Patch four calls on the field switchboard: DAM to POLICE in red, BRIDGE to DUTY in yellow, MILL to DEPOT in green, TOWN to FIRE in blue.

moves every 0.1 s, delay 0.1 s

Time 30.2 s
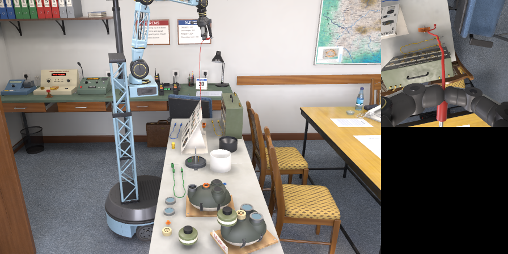C521 R524580931515599509522488597000t500488658i530594676m500508660r470595676e413497868

hold
R500501500
hold
hold
hold
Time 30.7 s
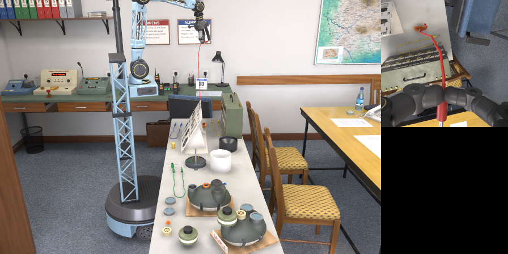C521 R522584931517598511522486596000t500488658i530594676m500508660r470595676e411496868

R493516500502499498500
R487535500503499496500
R487553499503500497500
R492562500502500498500
R499569500
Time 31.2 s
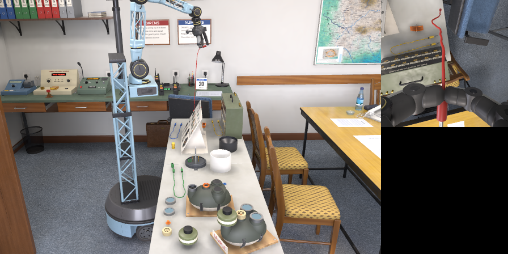C521 R518596931520597514521482596000t500488658i530594676m500508660r470595676e409496867

R501569501
R502567502
R504567504500500499500
R507568505501500497500
R508568506502500496500
